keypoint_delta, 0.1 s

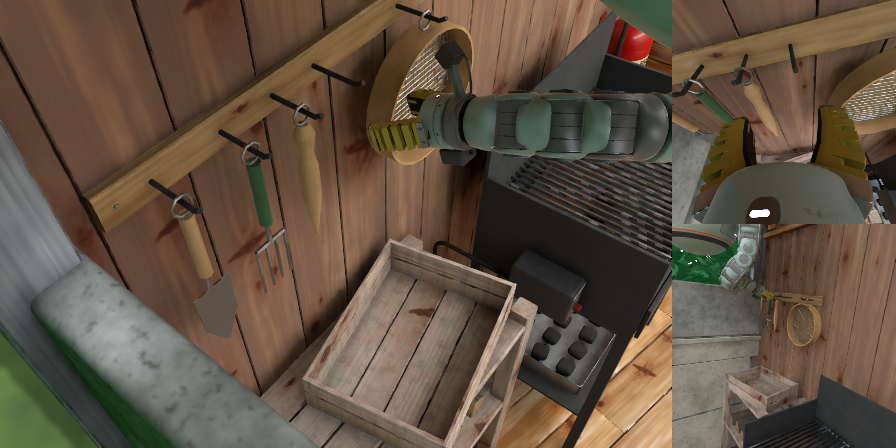R 48 550 683, -72 38 58, 64 4 76, 64. Camera 1226, -5 74 67, 100 6 0

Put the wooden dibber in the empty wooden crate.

R488515495491465496476463496
